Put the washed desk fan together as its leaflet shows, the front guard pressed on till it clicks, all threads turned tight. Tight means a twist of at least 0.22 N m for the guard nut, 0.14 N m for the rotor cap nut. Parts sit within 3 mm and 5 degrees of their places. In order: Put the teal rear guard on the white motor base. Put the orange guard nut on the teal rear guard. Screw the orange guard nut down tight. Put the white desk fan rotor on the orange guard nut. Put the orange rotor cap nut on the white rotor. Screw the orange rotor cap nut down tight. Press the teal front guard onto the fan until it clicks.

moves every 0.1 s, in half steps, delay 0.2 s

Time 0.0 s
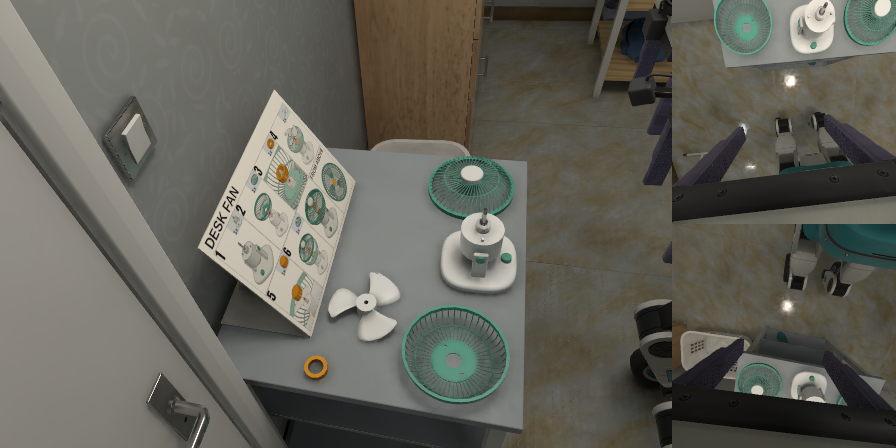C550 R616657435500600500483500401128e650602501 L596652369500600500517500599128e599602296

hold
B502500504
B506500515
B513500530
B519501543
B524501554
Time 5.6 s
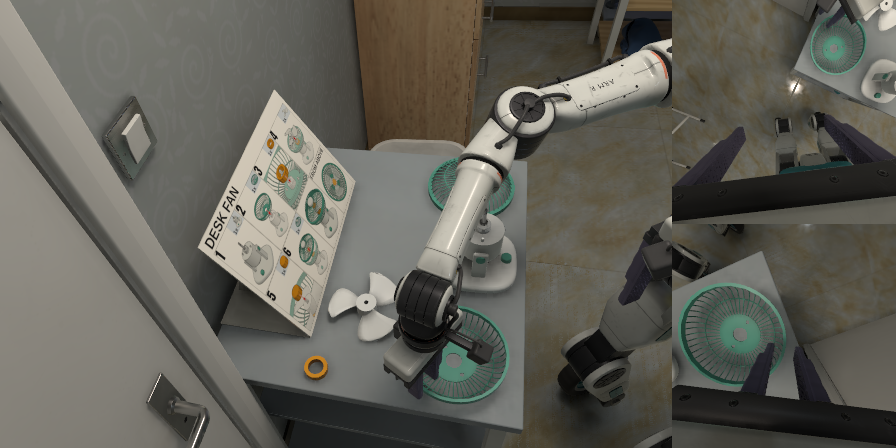C550 R512717341500600500432500426032e551633402 L580652322500600500466500594128e619601260

R500520500
R500514500
R500508500
hold
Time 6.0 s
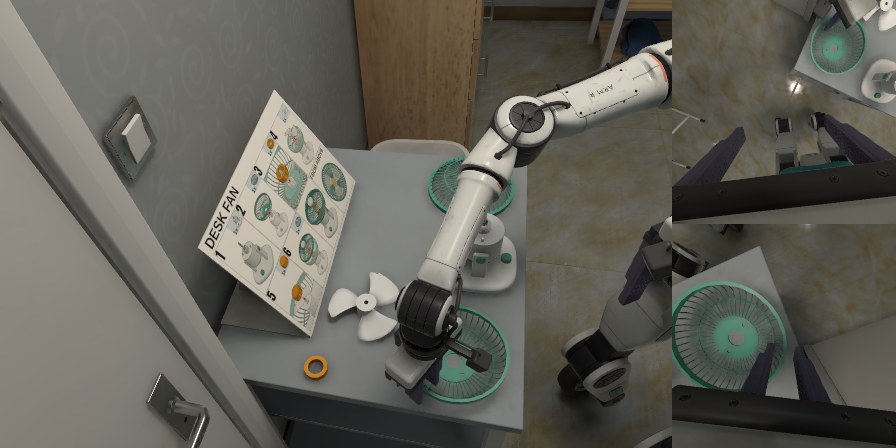C550 R512722341500600500432500427032e552636401 L580652322500600500466500594128e619601260

hold
R500500500498500500468
hold
hold
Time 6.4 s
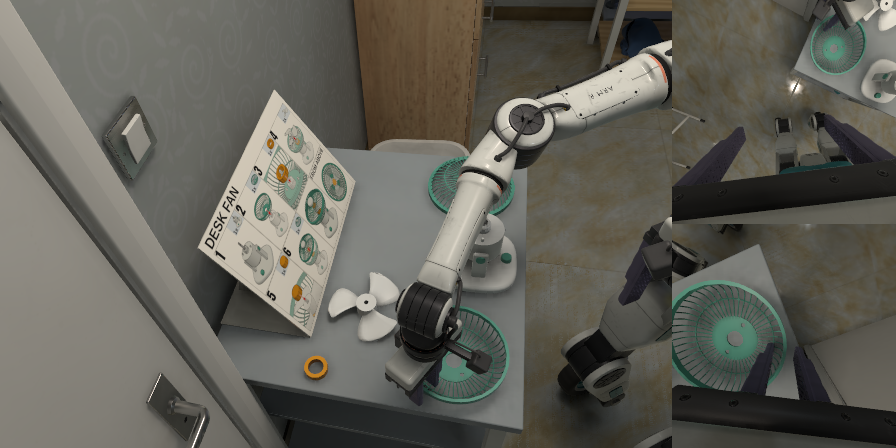C550 R512723341500600500432500427032e552636401 L580652322500600500466500594128e619601260

hold
hold
hold
hold
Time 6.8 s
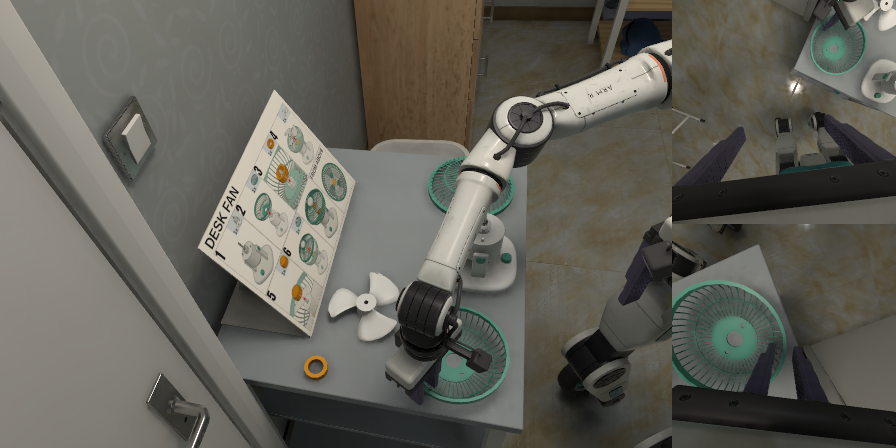C550 R512723341500600500432500427017e552636402 L580652322500600500466500594128e619601260

hold
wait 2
R500486500
R501468504500502500500
R502448518500508500500
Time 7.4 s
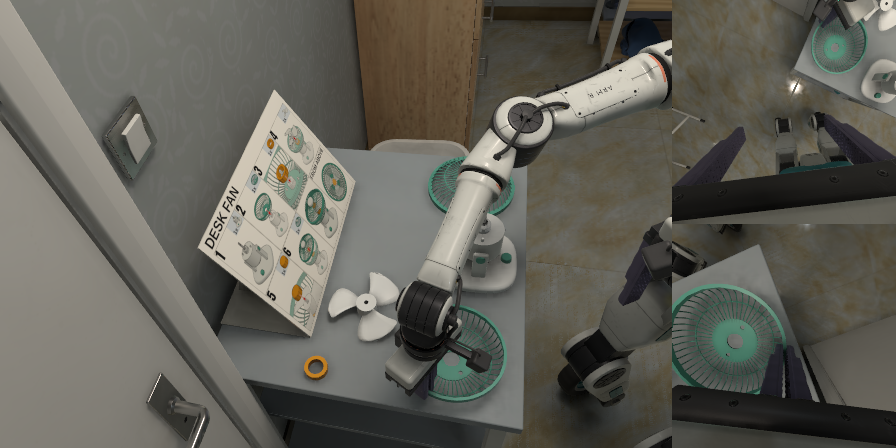C550 R512723341500600500432500427005e552636402 L580652322500600500466500594128e619601260

R507436531500514500500
R509432549502520498500
R513432561502526498500
R514430564500528498500
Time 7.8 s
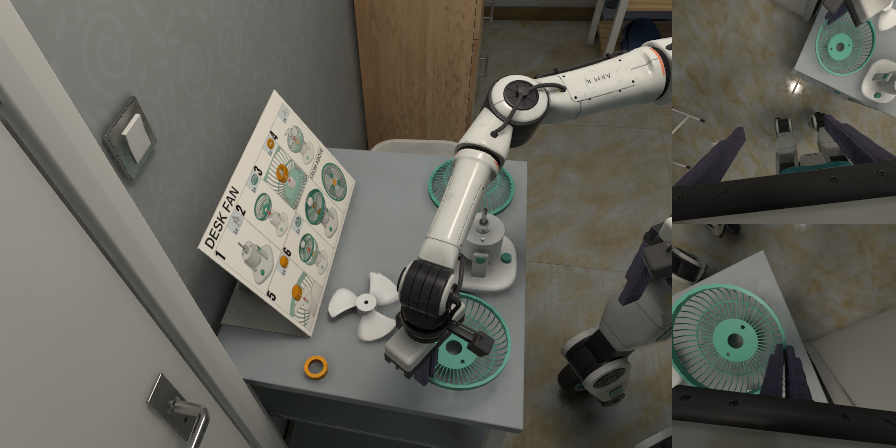C550 R512713345499600499428499431005e550629409 L580652322500600500466500594128e619601260

R514430564500528498500
R514430564502528498500e508454566
R515430566502528498500e514452563
R515430566502528498500
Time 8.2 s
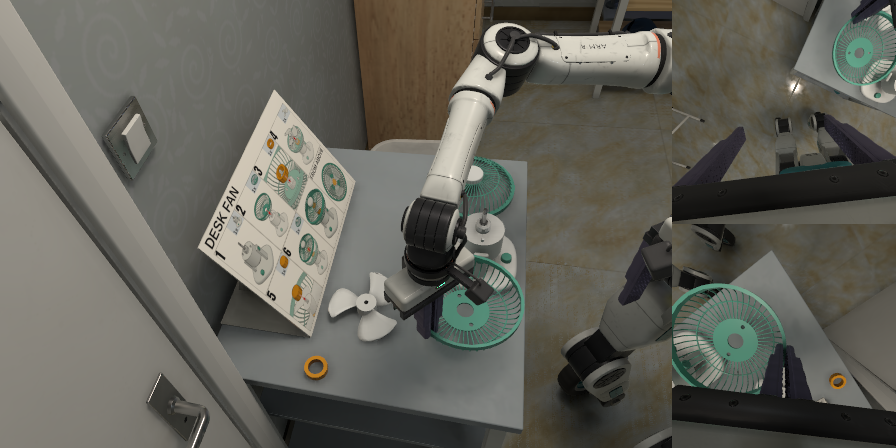C550 R515698358499600499415499447005e549618426 L580652322500600500466500594128e619601260

R515434568502526498500
R514444564502522498500
R512456565502518498500
R512474563502512500500
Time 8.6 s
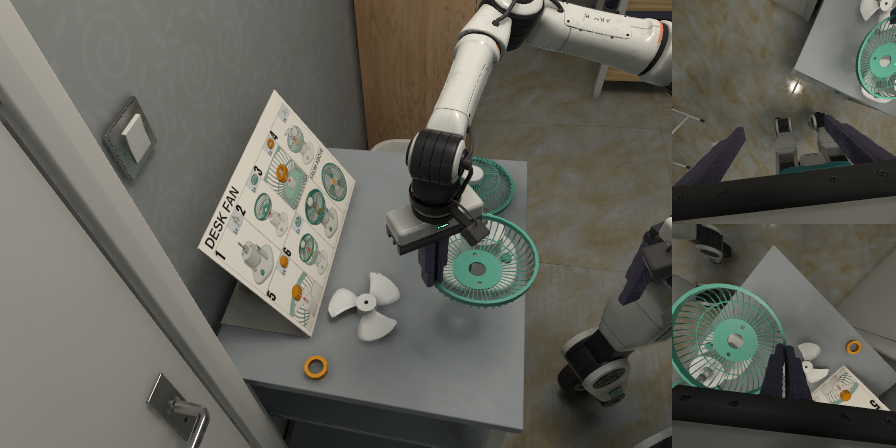C550 R518682373499600499406499466005e552609441 L580652322500600500466500594128e619602260

R514490563
R514498563500502498500
R511500561
R511502561
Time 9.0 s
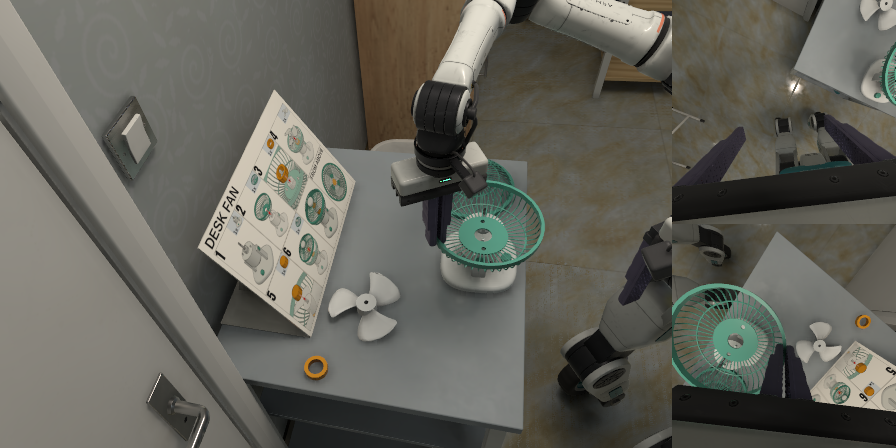C550 R521676387499600500403499475005e557607454 L580652322500600500466500594128e619602260

R512502557502500500500e522504542
R510502545e520502535
R507502533
R504502518
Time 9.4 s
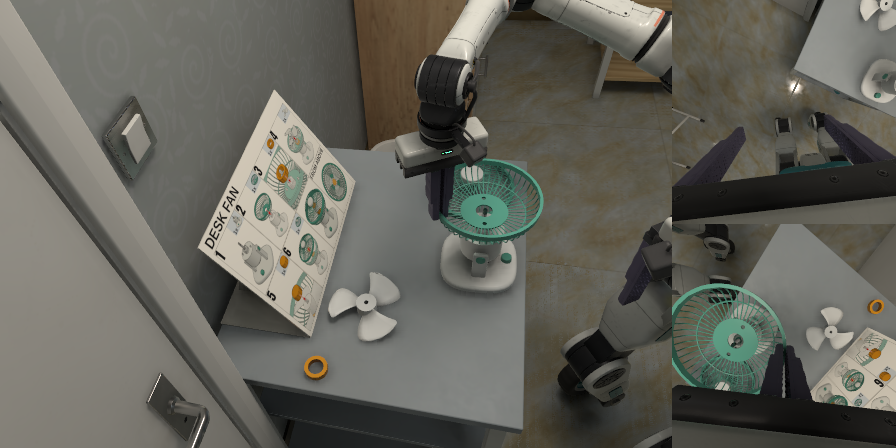C550 R524676401500600499403500475005e562609466 L580652322500600500466500594128e619602260

hold
hold
R500500498502502498500
R500504498502504498500
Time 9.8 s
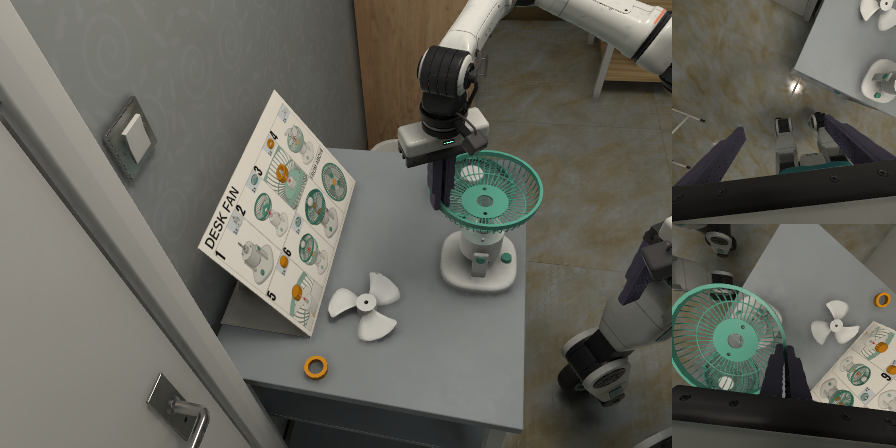C550 R525677405500600500403500475005e564610469 L580652322500600500466500594128e619602260

R500514498502506498500
R502526498
R502538498500502500500
R500546500500502500500
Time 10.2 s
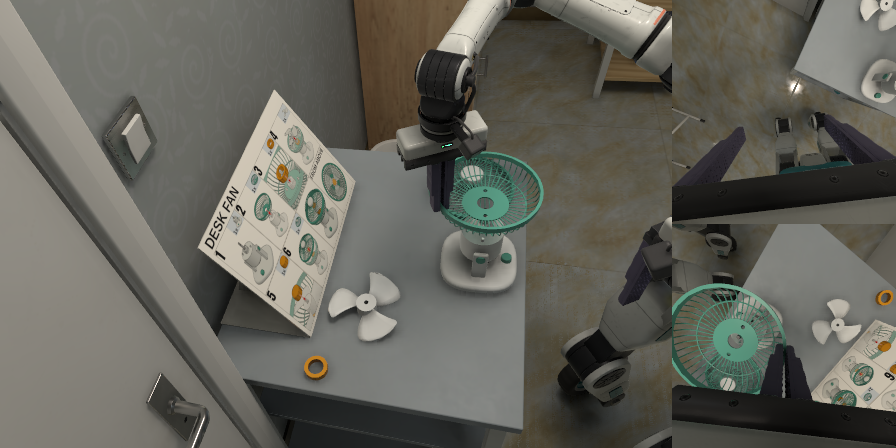C550 R525678405501600501402501478005e563610468 L580652322500600500466500594128e619602260

R500544500
R500536500
R500528500
R500522502
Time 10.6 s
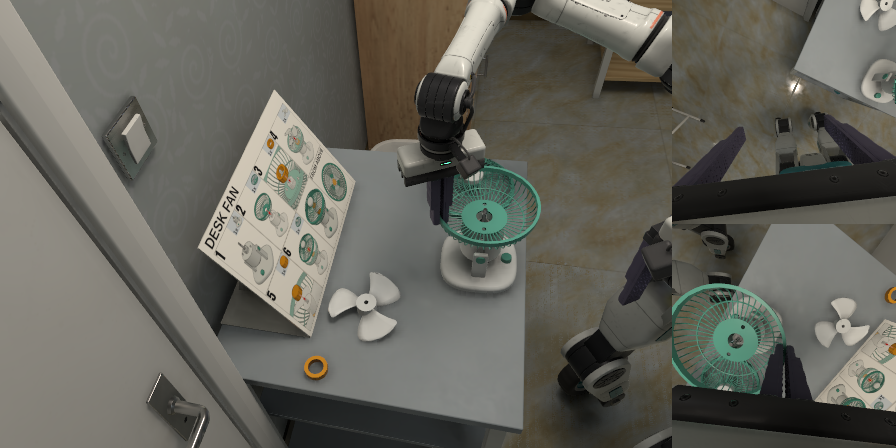C550 R525687405501600501402502479005e562614468 L580652322500600500466500594128e619602260

R500516500
R500514500
R500512500
R500508500
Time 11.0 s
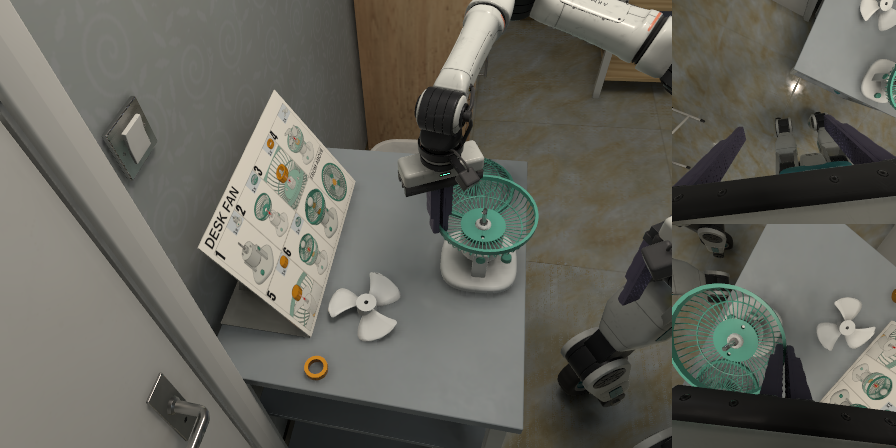C550 R525693405501600501402501479005e562616468 L580652322500600500466500594128e619602260

R500504500
hold
hold
R500502500500500500519
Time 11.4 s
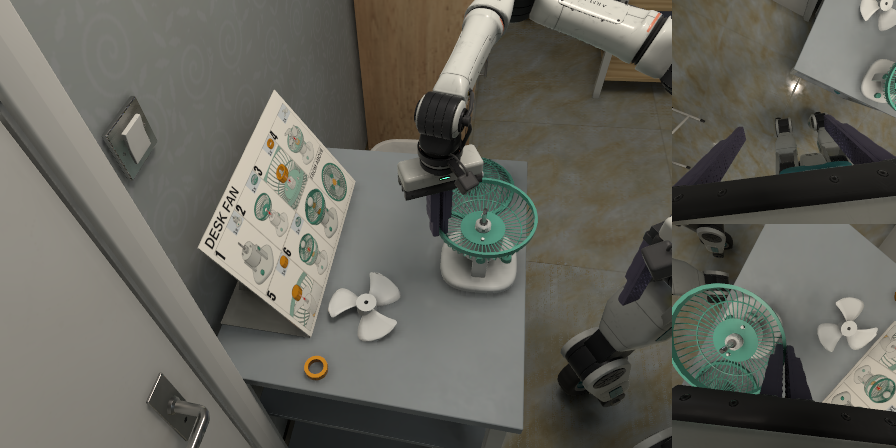C550 R525694405502600501402502479005e561616468 L580652322500600500466500594128e619602260

hold
hold
hold
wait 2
R500490498
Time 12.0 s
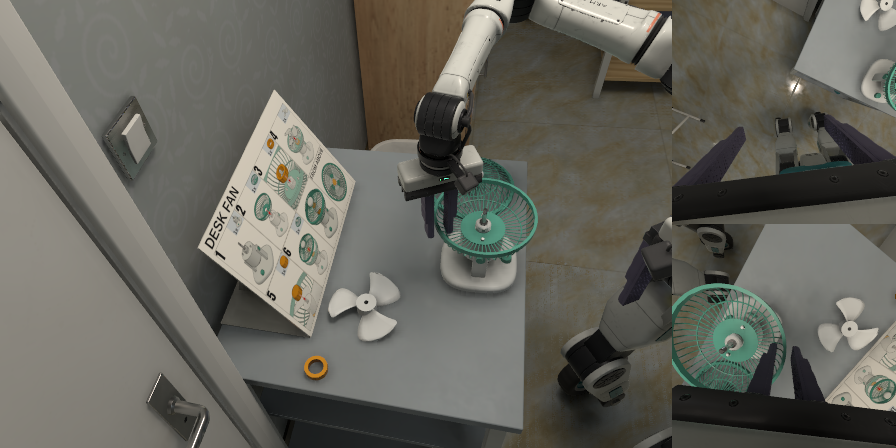C550 R525695405502600501402502479024e561616468 L580652322500600500466500594128e619602260

R495476497498502500500e501486496
R483464487496510499535
R467458470489518498500
R452468457485524499500
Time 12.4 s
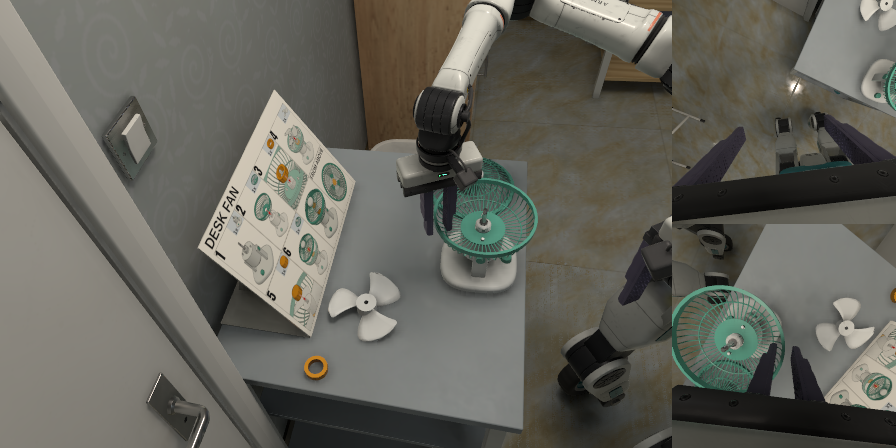C550 R524691404502600500402502481024e562615468 L580652322500600500466500594128e619602260

R442486451484530500500
R443506453484532501500
R447522456484528501500
R452534459484526503500
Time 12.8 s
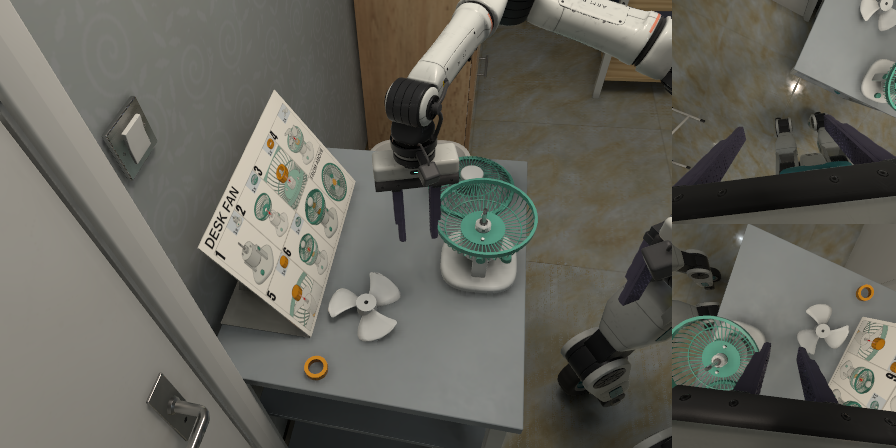C550 R513686394502599488400502501054e558614462 L580652322500600500466500594128e619602260

R455538461485526505500
R455538463487526505500e487516478
R453538463487526505500e489514478
R453538463485526505500
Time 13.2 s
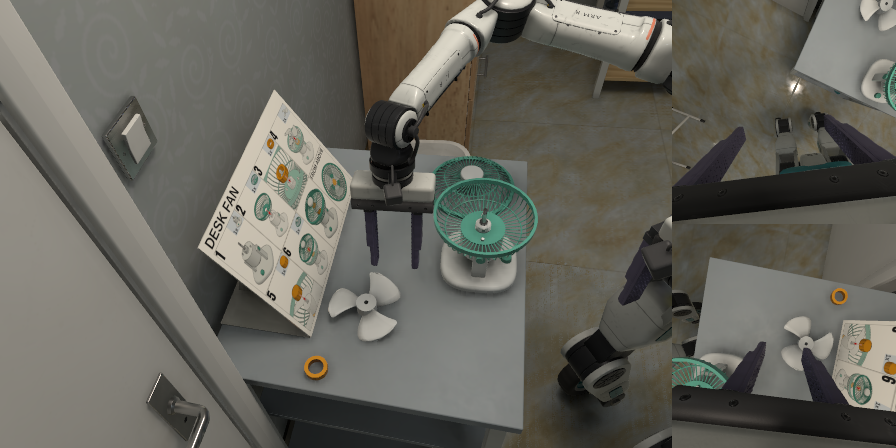C550 R502693386496597478402501521059e555618457 L580652322500600500466500594128e619602260

R453538465485526507500
R452536466487526507500
R451536464487526507500
R451538464488526509500
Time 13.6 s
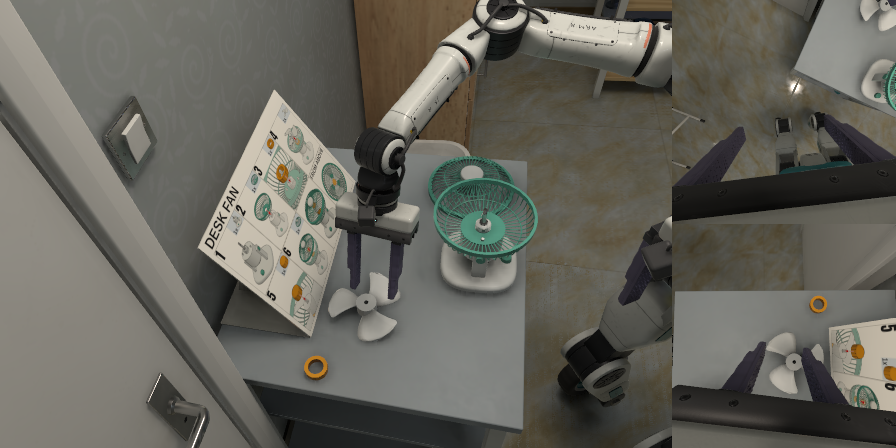C550 R492702378488594469408501540059e552623452 L580652322500600500466500594128e619602260

R452538466488526511500
R452536468488526511500
R452536468488526511500
R452536466490526510500
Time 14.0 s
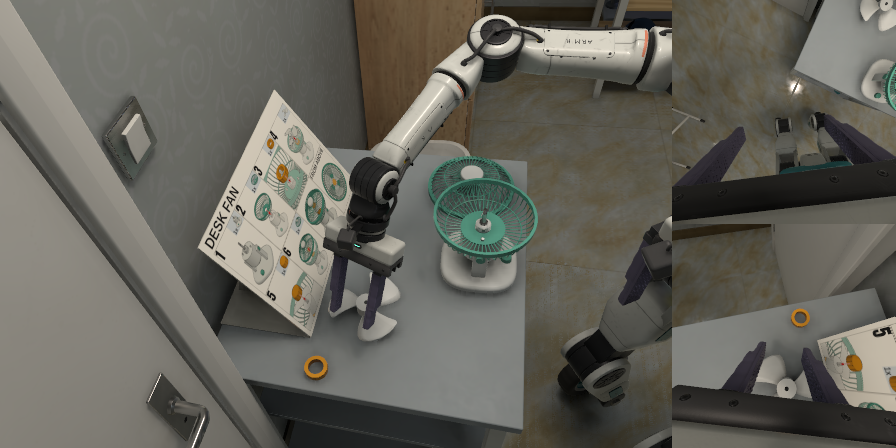C550 R481710370476590465418501558059e550628445 L580652322500600500466500594128e619602260

R452536466490526510500
R459532470492522510500
R469524478494518510500
R479514488495512507500
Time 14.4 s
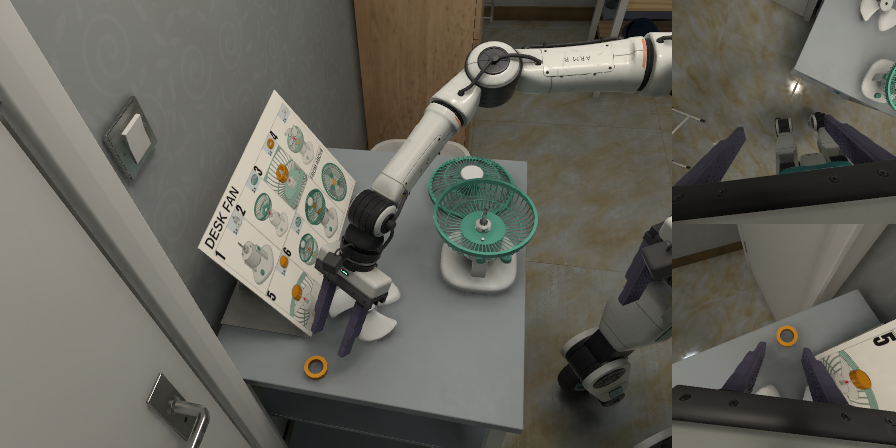C550 R471718362463585464431501572059e548634436 L580652322500600500466500594128e619602260

R491506496
hold
hold
hold
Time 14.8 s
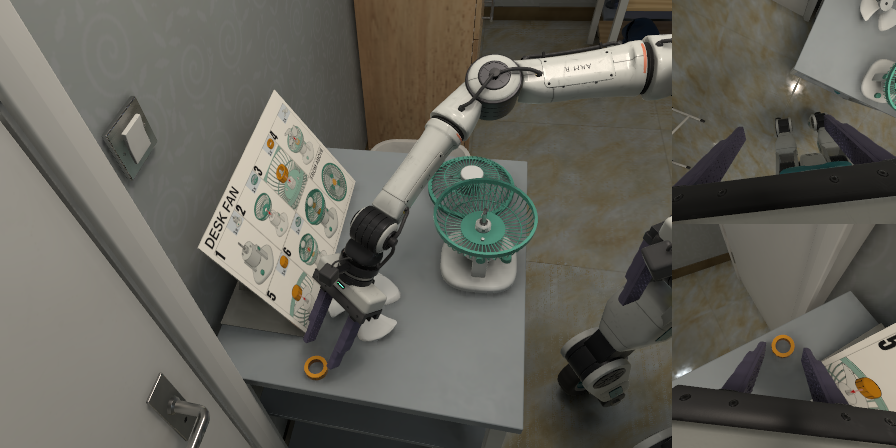C550 R467720360457583464436500577059e548637431 L580652322500600500466500594128e619602260

hold
R495506497
R492512492
R491520488
R489522486
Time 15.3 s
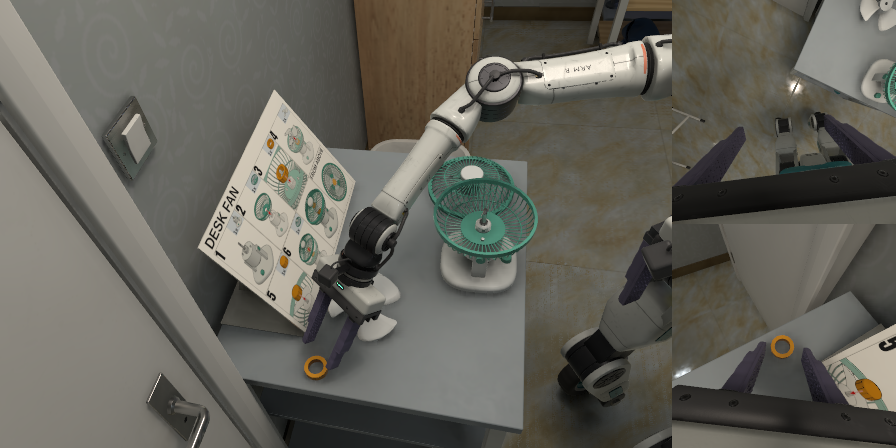C550 R466721359457583464436500577059e548638430 L580652322500600500466500594128e619602260

R487522488
R488520490
R492516492
R495514495
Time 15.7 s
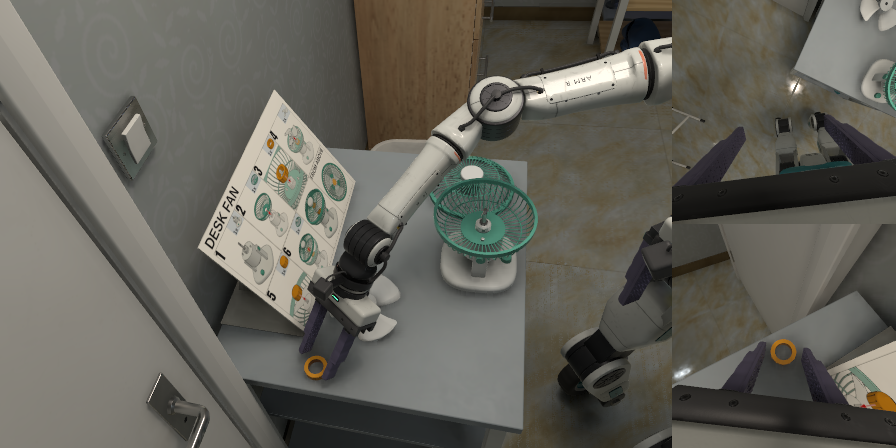C550 R464726357457583464436500577059e548643425 L580652322500600500466500594128e619602260

hold
hold
hold
R500500500500500500460
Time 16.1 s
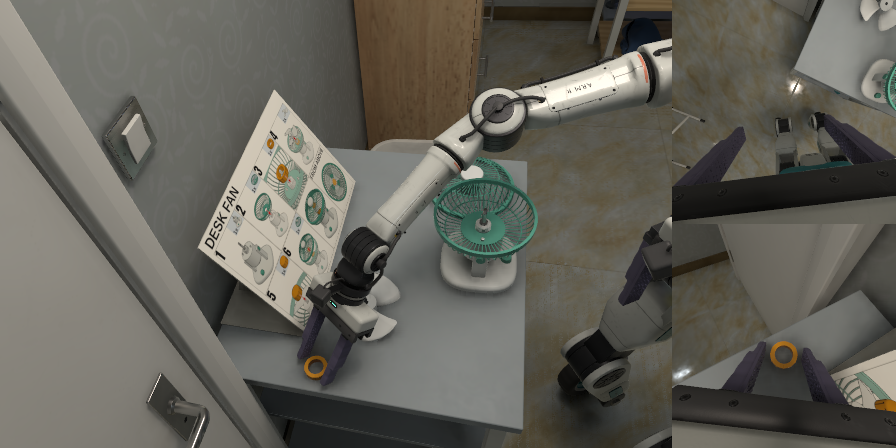C550 R463728356457583464436500577059e549646421 L580652322500600500466500594128e619602260

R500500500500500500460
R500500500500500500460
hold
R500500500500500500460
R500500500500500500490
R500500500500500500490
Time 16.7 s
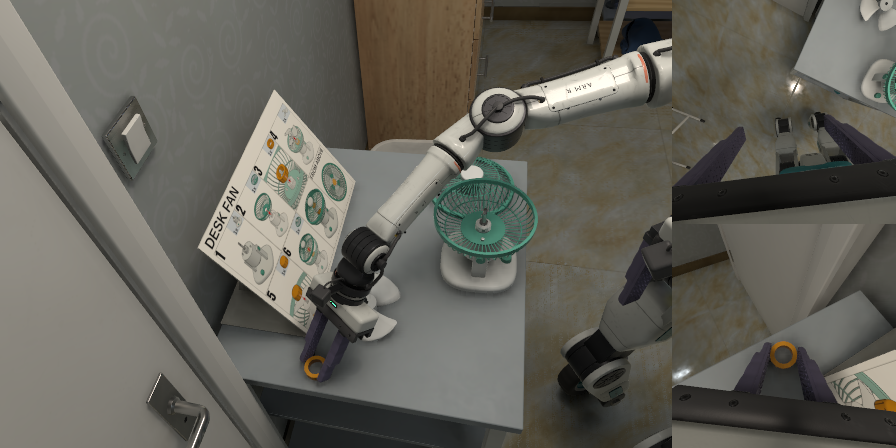C550 R463728356457583464436500577042e549646421 L580652322500600500466500594128e619602260

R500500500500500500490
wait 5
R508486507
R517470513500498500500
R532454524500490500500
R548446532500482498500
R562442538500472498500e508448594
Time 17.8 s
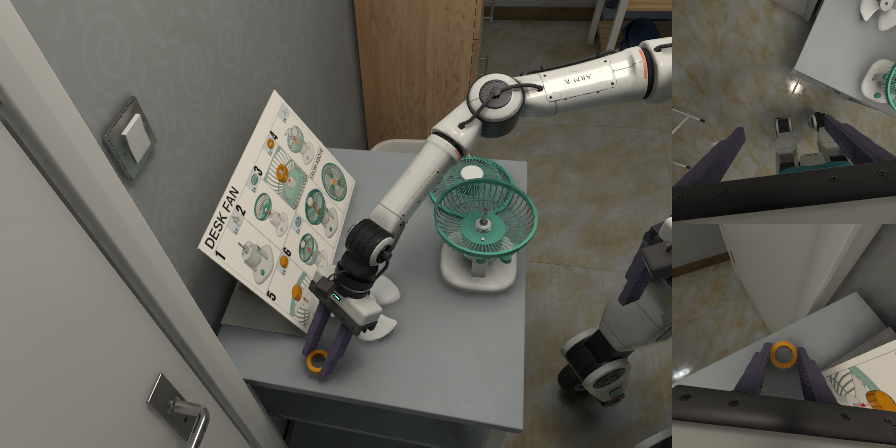C550 R466724357457583464435500576042e548642426 L580652322500600500466500594128e619602260

R570440540500466498500
R573440541500464498500
R573440543502462498500
R573438543502462498500
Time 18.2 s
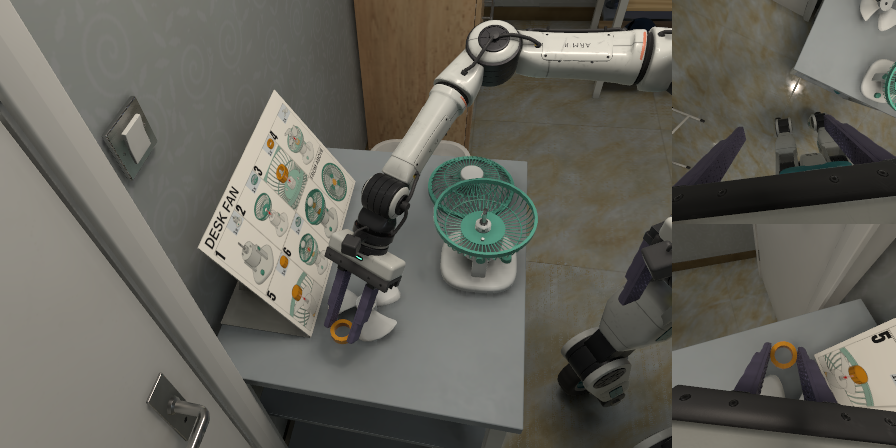C550 R479711366466583455421500561042e550631446 L580652322500600500466500594128e619601260

R573438543500462498500
R575438543500460498500
R575440543500460498500
R573440543500462498500
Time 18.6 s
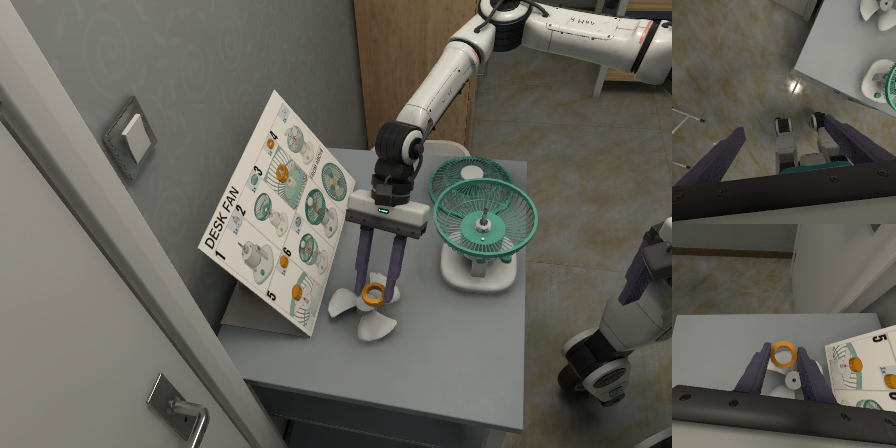C550 R495698376479583448407499536042e557627464 L580652322500600500466500594128e619601260

R573444545502464498500
R571454544502466500500
R566468541500466498500e532494534
R562482540500470498500
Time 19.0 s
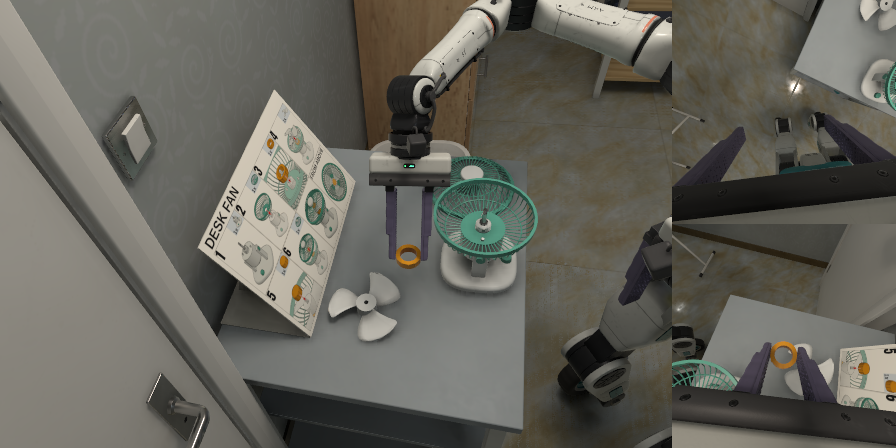C550 R511685386494583445400499510042e566626477 L580652322500600500466500594128e619601260

R560496540500474498500
R560502538500474498500
R560504538502474498500
R560504538502476500500
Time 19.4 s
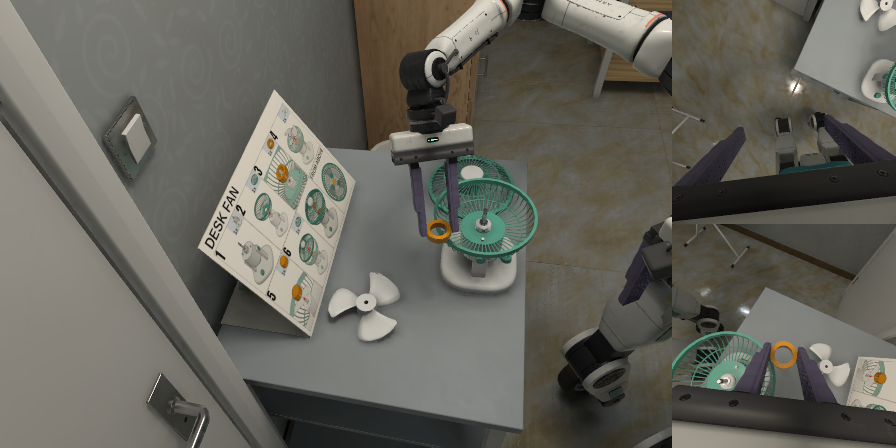C550 R525682395506583444401499489042e573626485 L580652322500600500466500594128e619602260

R558502539500476500500
R558502539500476498500
R555504535502476498500
R543502529502482500500
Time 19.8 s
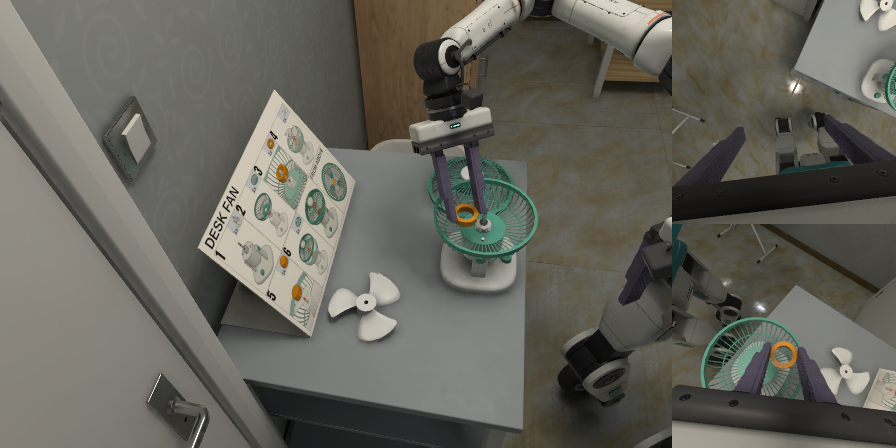C550 R538683403516583447405499470042e581629491 L580652322500600500466500594128e619602260

R531502522500486500500
R517502511
hold
R500500500
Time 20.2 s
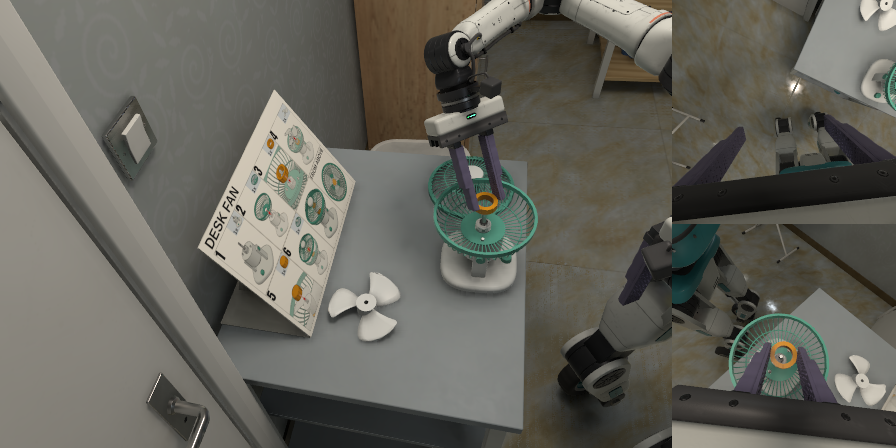C550 R547683409523583449409499458042e586631494 L580652322500600500466500594128e619602260

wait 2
R500502500
R500506500
R500514500
R500524500
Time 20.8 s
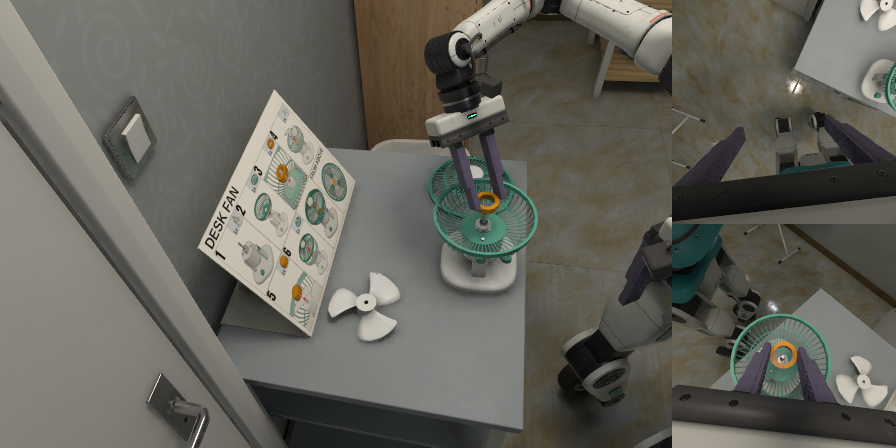C550 R547683409523583449409500458042e586631494 L580652322500600500466500594128e619602260

R500536500
R500540500502500500500
R500538500
R500530500500500500500
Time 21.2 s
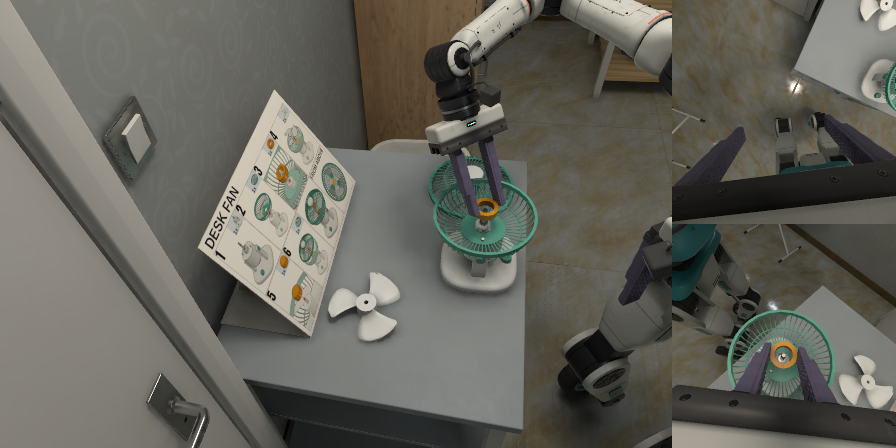C550 R547689409523583449409500458042e586631494 L580652322500600500466500594128e619602260

R500522502
R498514500
R500510500
R500506500
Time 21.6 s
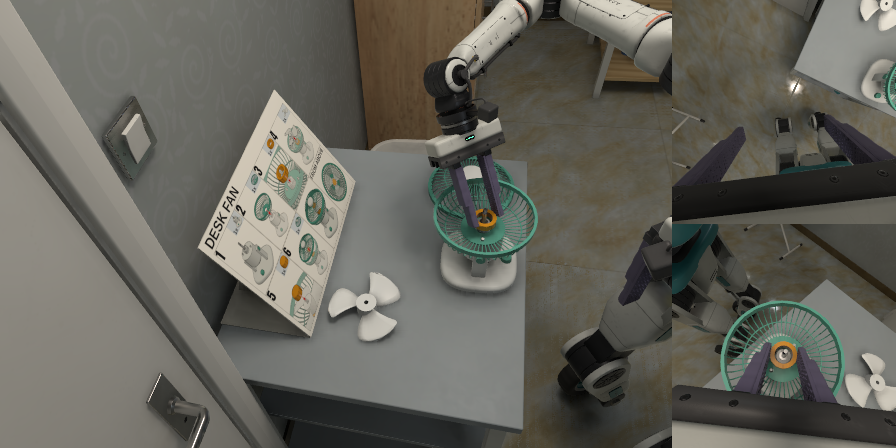C550 R547695409524583450409500458042e586632494 L580652322500600500466500594128e619602260

R500504500
hold
hold
R500500500
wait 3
R500500500500500500521
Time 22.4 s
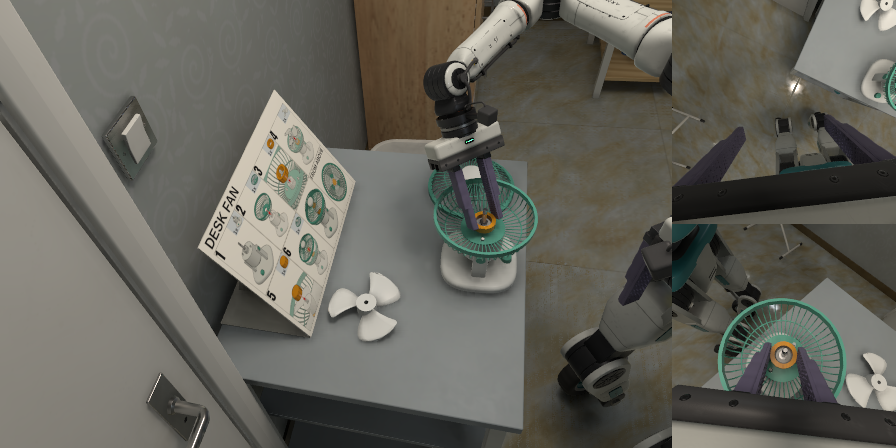C550 R547697409523583450409500458042e586633494 L580652322500600500466500594128e619602260

hold
hold
hold
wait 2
R500500500502498502500
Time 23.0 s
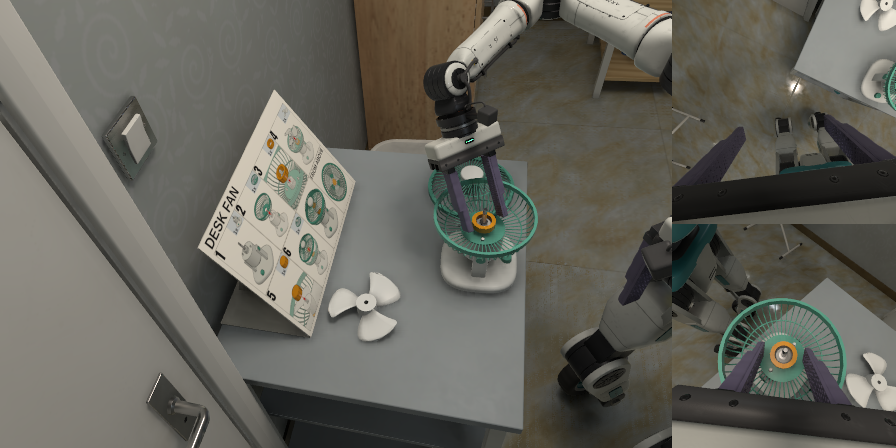C550 R547697409523583450409500458063e586632494 L580652322500600500466500594128e619602260

R500502502511490506500
R503502503521482512500
R503498503531476518500
R501496504535470521500
R498494502537466527500
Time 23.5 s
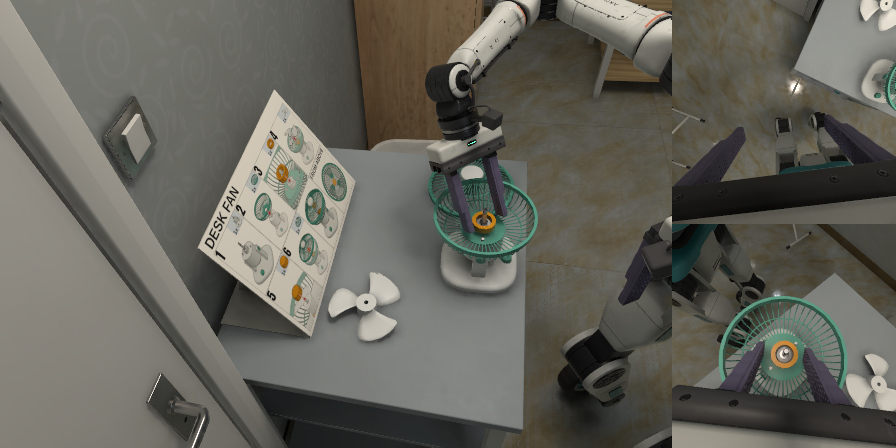C550 R547697410523588459412500452063e583632492 L580652322500600500466500594128e619602260

R497494503533464530491
R497494503526456527500
R498498502519444522500
R498500500512430516500e484490483
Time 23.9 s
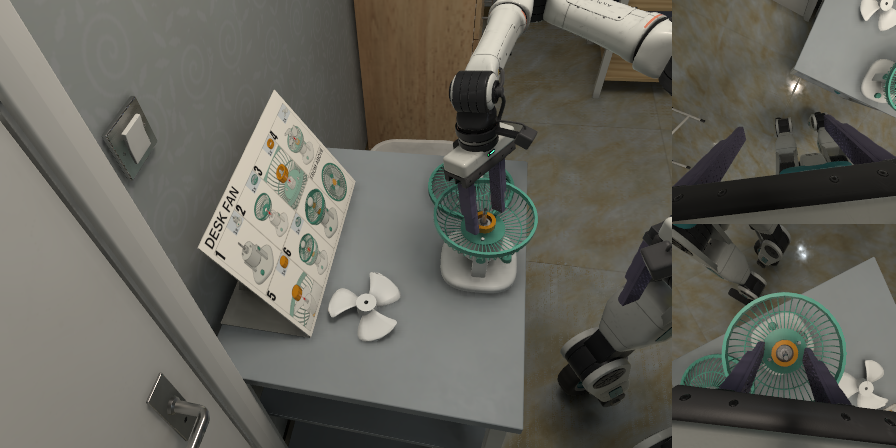C550 R547696410510599488427499431063e574628485 L580652322500600500466500594128e619602260

R498502500506418507500
R500504500500410502500
R500506500500408500500e500500500
R500506500500408500500
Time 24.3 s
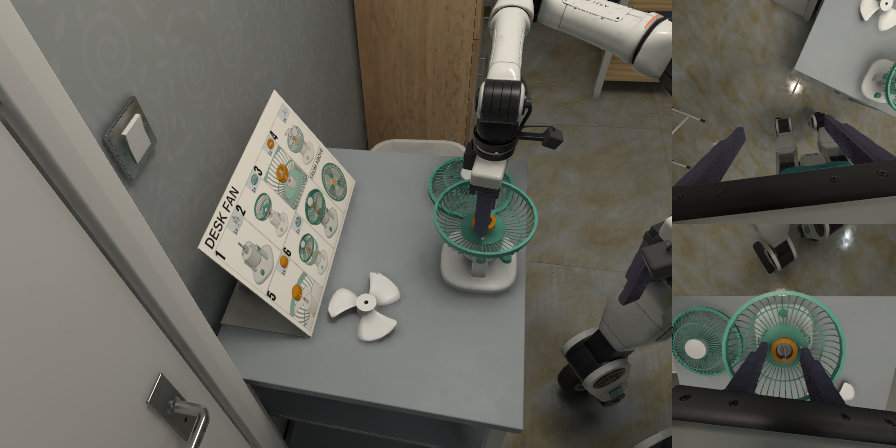C550 R546696410500600500472500404054e570626482 L580652322500600500466500594128e619602260

R500504500500416500500
R500504500500436500500
R500502500500458500500
R500502500500480500500
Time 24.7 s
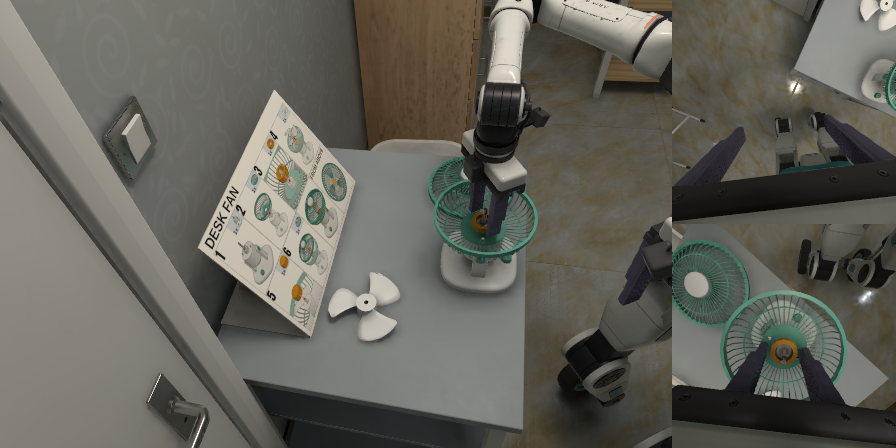C550 R546697410500600500539500408054e570627482 L580652322500600500466500594128e619602260

R500500500500494500500
hold
hold
R500500500500500500460
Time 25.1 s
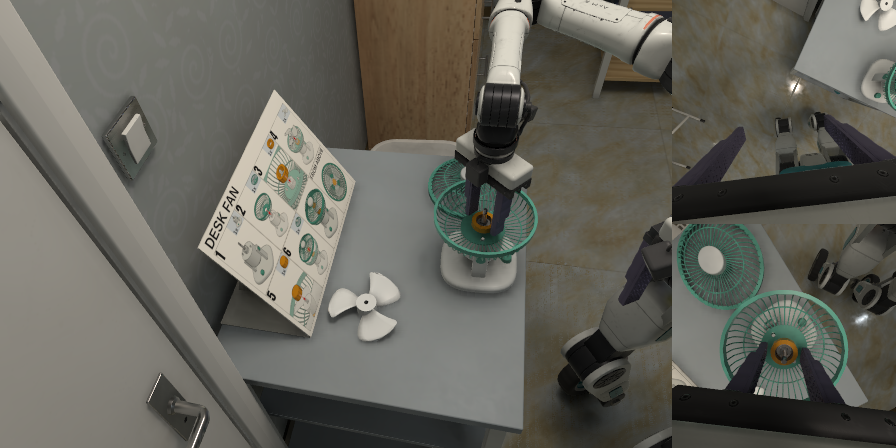C550 R546697410500600500557500418054e570627482 L580652322500600500466500594128e619602260

R500500500500500500460
R500500500500502500460
hold
R500500500500500500460
R500500500500500500490
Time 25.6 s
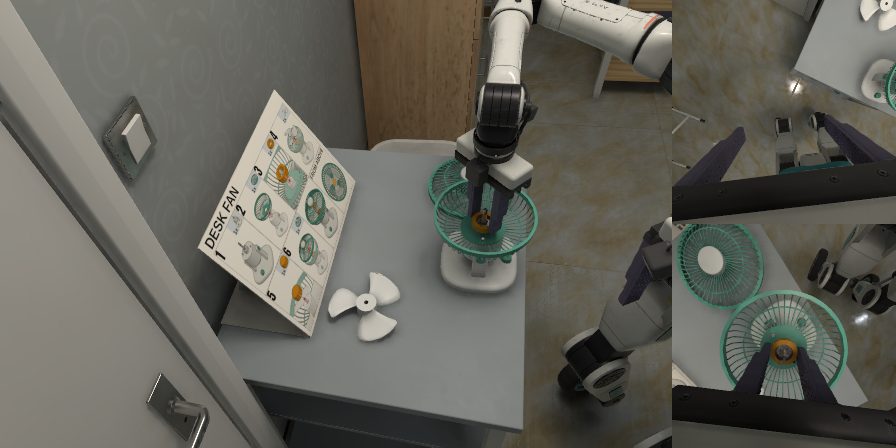C550 R546697410500600500556500417042e570627482 L580652322500600500466500594128e619602260

R500500500500516500490
R500502500500556500490e500494498
R500502500500588500500
R500502500500598500500
R500502502500600500500
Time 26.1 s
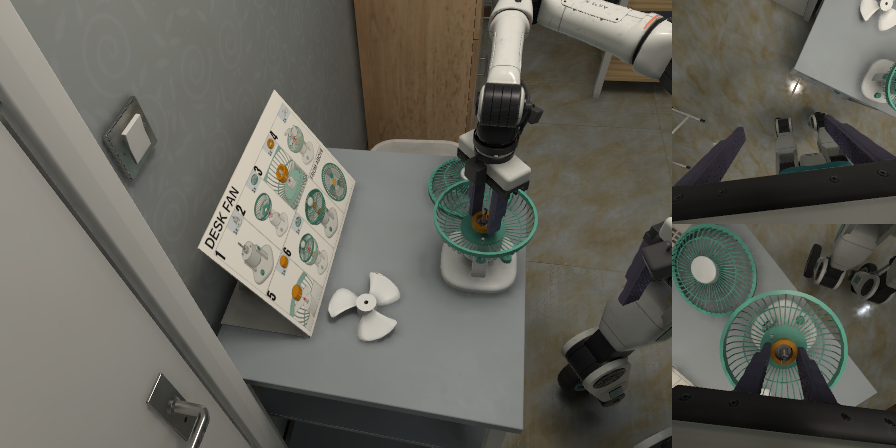C550 R546697410500600500539500408041e570627482 L580652322500600500466500594128e619602260

R500502502500602500500
R500502502500602500500e500496498
R500502502500600500500
R500502502500600500500
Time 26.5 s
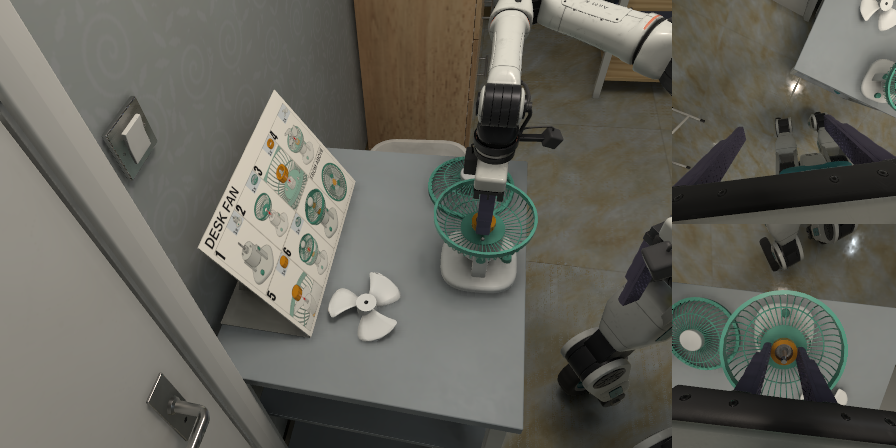C550 R546697410500600500465500406041e570627482 L580652322500600500466500594128e619602260

R500502502500602500500
R500502502500602500500e502492502
R500502502500602500500
R500502502500602500500
